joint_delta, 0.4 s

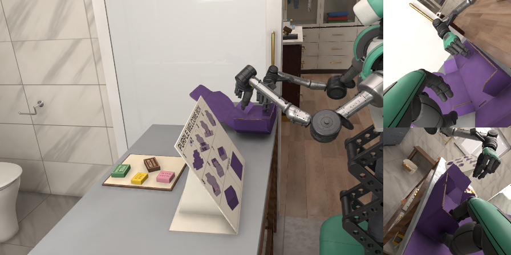R joints 34 26 -10 86 86 -89 -73, 514 -151 34, 10 37 -92, 2 93 37, 0, tips 14 40 123, 24 51 125, 8 52 126, -10 43 56, -22 42 50. L joints 56 31 -27 87 85 -82 -63, 571 112 148, 28 -21 -94, 3 98 -22, 24, tips 15 -28 124, 23 -67 125, 6 -67 125, -10 -40 66, -21 -39 60. Torso joints 242. Base. Camera 299 1531 645, 32 -87 -38, -95 -31 -8

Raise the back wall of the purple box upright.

R493499504498502504488500t504523490i495481490m497482488r500500500l500500500 L501445435474382600475504t500503501i500498501m500499500r500500500l500500500 B500500500
